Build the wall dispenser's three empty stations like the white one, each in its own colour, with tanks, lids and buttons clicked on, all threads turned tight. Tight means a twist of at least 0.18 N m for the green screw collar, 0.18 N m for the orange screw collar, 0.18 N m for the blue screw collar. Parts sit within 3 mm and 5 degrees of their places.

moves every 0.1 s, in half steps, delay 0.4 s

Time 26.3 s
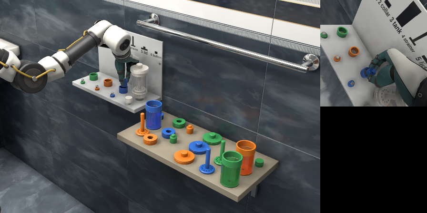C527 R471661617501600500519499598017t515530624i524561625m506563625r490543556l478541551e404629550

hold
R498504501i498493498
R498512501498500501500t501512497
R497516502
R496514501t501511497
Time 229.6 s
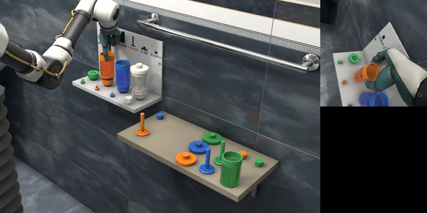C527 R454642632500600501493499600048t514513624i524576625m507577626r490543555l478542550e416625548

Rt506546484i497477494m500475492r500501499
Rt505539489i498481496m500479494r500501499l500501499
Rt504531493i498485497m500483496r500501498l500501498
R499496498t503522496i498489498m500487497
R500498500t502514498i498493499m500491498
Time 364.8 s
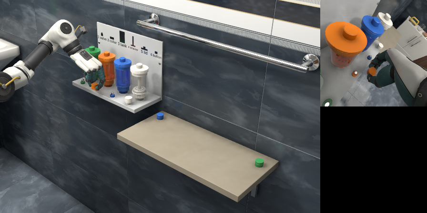C527 R445663610505600507590499456018t516529624i524562626m506564625r490543556l478542551e373643558

hold
hold
hold
R496506501502500499500
R494514499503500500500
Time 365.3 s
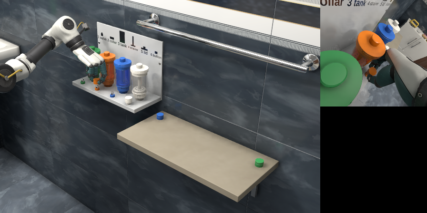C527 R445663621505600505590497456018t516529624i524562626m506564625r490543556l478542551e371641570

R496520498503500500500
R499518498t500513496i499493498m500495499
R499510498
R497502500
hold
hold
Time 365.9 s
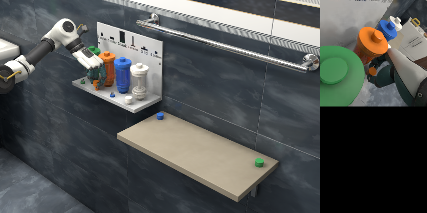C527 R445666621505600506590498456018t516529624i524562626m506564625r490543556l478542551e370641569

Rt501506499i499496499m500497499
Rt501500500i500499500m500499500
Rt500498500i500502500m500502500
Rt500496500i500504500m500504500
Rt500493500i500510500m500507500r500499502l500499501
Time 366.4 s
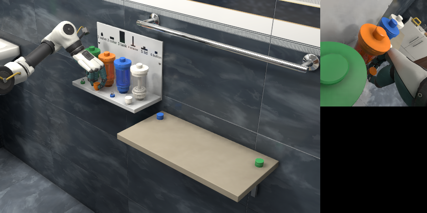C527 R445667621505600507590498456018t515530624i524562626m507564626r490543556l478542551e370642569

Ri499508499m500506499r500497503l501497503
Rt500497500i499504499m500503499r500498506l500499504
Rr500499504l501498504
Rt500501500i500499500m500499500r500500503l501499506
Rr500501504
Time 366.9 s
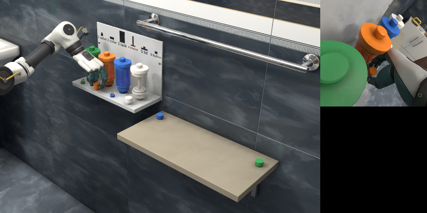C527 R445668621505600507590498456030t515524624i524569626m507570626r490542557l478542551e370642569

hold
Rr500500502
R499484498r500500502
R500466497
R512460493r500499501
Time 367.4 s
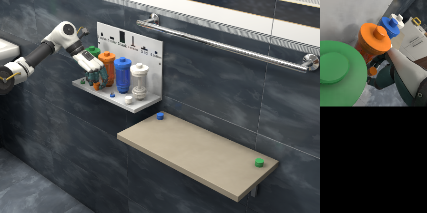C527 R445668621505600507590498456033t515523624i524571625m507571625r490540562l479539558e370642569

R526474485
R529492482
R517504489
R505510496
R497514500
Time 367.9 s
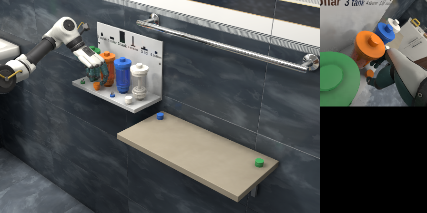C527 R446663621505600507590498456033t515523624i524571625m507571625r490541566l479539559e371641569

R496522501
R497530500
R497534500
Rt501499501
R498532497
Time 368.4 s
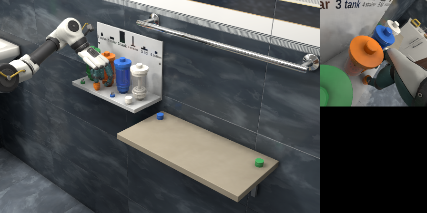C527 R450663618506600507590498456032t515523624i524571625m507571625r490540566l479539559e375640567

Rt502499502
Rt502499502
R496528498t502499502
R497508500
R496486501t502498501
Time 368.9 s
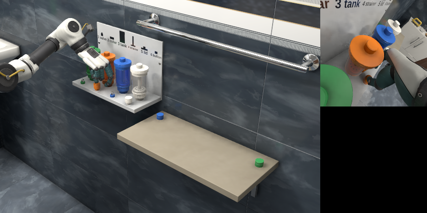C527 R450664619505599509590499456032t514524623i524571625m507571625r490540566l479539559e375639567

R497476502
R496470501t500498500i500501500m500501500
R492470483499496498500
R492472463499492498500t499500499
R501480439500486500500
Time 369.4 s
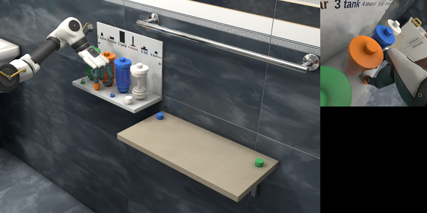C527 R450663618504600507590499456033t516523625i524571625m507571625r490540566l479539559e375639567

R514490426500480500500
R529500422500474500500
R538508428501474502500
R538512441501478502500
R530510457501484502500
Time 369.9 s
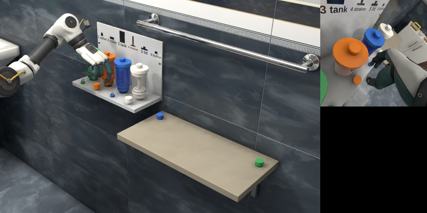C527 R450658611505600507593498462034t515522624i524572625m507572625r490540566l479539559e378640560

R516506478500490500500
hold
hold
hold
hold
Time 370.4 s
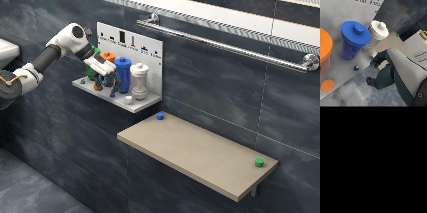C527 R459660596502600508598499480034t515522624i524572625m507572625r490540566l479539559e389633533

B500499500
B499496500
B499492500
B498487500
B497483500
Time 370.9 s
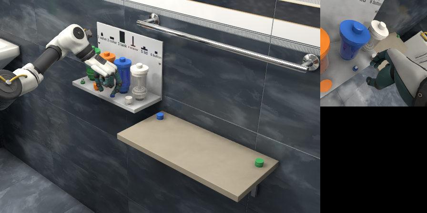C527 R459661596502600508598499481034t515522624i524572625m507572625r490540566l479539559e389632531

B496479500
B496475500
B495471500
B495468500
B495465500
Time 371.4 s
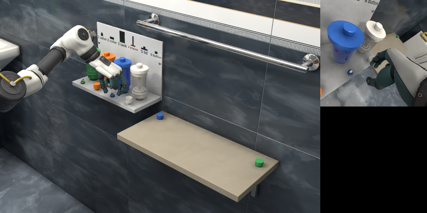C527 R463661593502600508598499481034t515522624i524572625m507572625r490540566l479539559e394632528

B494462500
B493459500
B493457500
B493455500
B492454500
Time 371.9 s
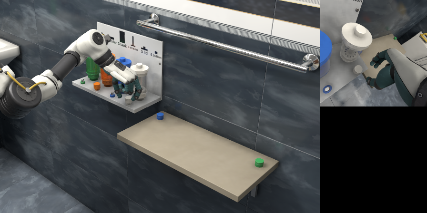C527 R479661582502600508598499481034t515522624i524572625m507572625r490540566l479539559e407632518

B492453500
B492451500
B492452500
B492452500
B492451500
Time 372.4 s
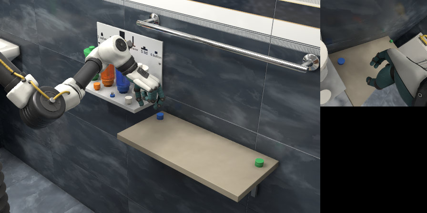C527 R499661568502600508598499481034t515522624i524572625m507572625r490540566l479539559e426632504

R497496500 B492452500
B492454500
B493455500
B493457500
B493459500
